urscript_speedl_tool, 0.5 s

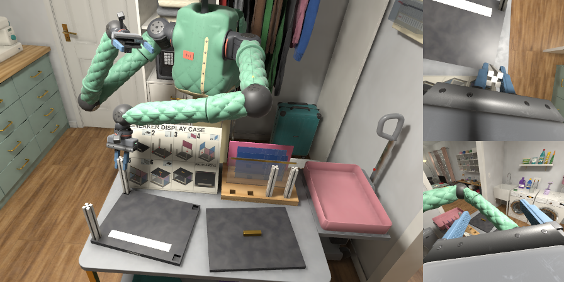R -265 365 1062, 58 7 -81, -79 -20 -58, 110. L -325 767 844, -10 92 -38, -97 0 23, 24. Base. Camera 1767, 3 59 80, 100 -5 0

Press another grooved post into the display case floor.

speedl(in_tool([0.000, 0.000, 0.000, 0.00, 0.00, 0.00]), a=5) # right
rq_move(0) # right
speedl(in_tool([-0.014, 0.000, 0.035, 0.00, 0.00, 0.00]), a=5) # left
rq_move(255) # left
set_base([0.000, 0.000, 0.000])
